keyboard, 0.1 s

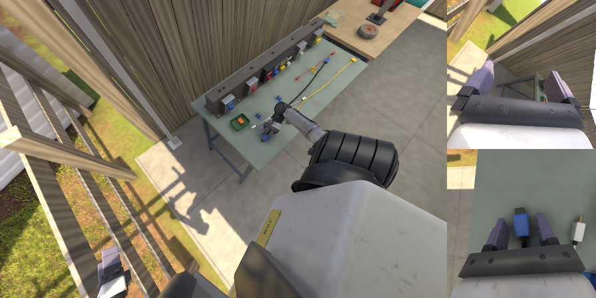R 257 811 402, -42 70 -57, -81 0 59, 51. L -361 558 -151, -52 24 82, 49 -70 52, 94. Base. Head -57 69. Camera 838, 0 93 36, 100 0 0

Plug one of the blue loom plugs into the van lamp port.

R> x40
